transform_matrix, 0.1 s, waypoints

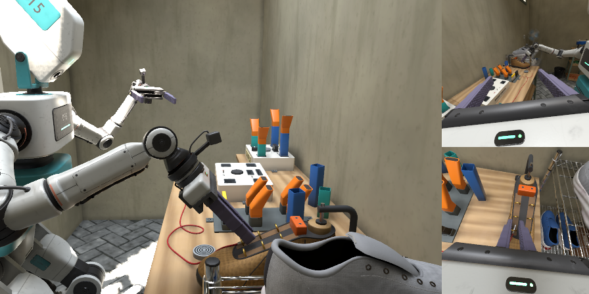R 613 -496 108, 66 -9 -74, -14 -99 0, 19. L 439 274 323, 32 -94 -15, -94 -33 7, 128. Base. Camera 445 -1091 431, 18 96 -22, 98 -18 1
right matrix: 0.737 -0.135 0.662 0.613 -0.100 -0.991 -0.091 -0.496 0.668 0.001 -0.744 0.108; gripper: 0.019
left matrix: 0.112 -0.941 0.319 0.439 -0.123 -0.332 -0.935 0.274 0.986 0.066 -0.153 0.323; gripper: 0.128
base: 0.000 0.000 0.000

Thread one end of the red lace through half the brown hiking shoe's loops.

right matrix: 0.765 -0.135 0.630 0.614 -0.105 -0.991 -0.085 -0.497 0.635 -0.001 -0.772 0.105; gripper: 0.014
base: 0.001 0.000 0.000
